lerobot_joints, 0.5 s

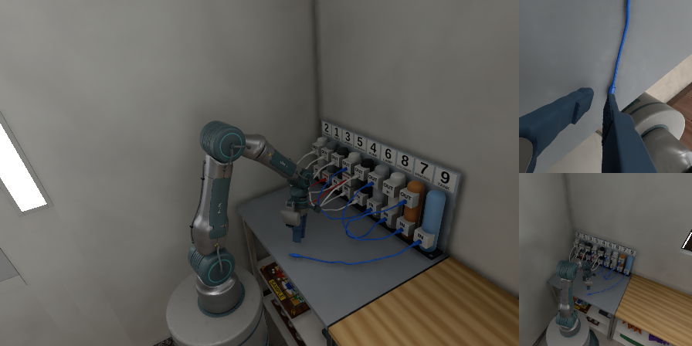R joints -10 13 124 -9 59 -111, 377 27 65, -25 -18 -95, -76 -57 31, 21. Torso joints 38. Base. Camera -55 -765 867, 33 82 -48, 89 -43 -13
{"j1.pos": -9.9, "j2.pos": 12.8, "j3.pos": 124.4, "j4.pos": -9.2, "j5.pos": 59.0, "j6.pos": -110.9, "grip.pos": 23, "t1.pos": 37.9, "forward.pos": 0.0, "left.pos": 0.0, "turn_left.pos": 0.0}

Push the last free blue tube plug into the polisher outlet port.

{"j1.pos": -6.5, "j2.pos": 14.0, "j3.pos": 131.9, "j4.pos": -13.1, "j5.pos": 49.6, "j6.pos": -116.2, "grip.pos": 23, "t1.pos": 37.9, "forward.pos": -0.1, "left.pos": 0.0, "turn_left.pos": 0.0}
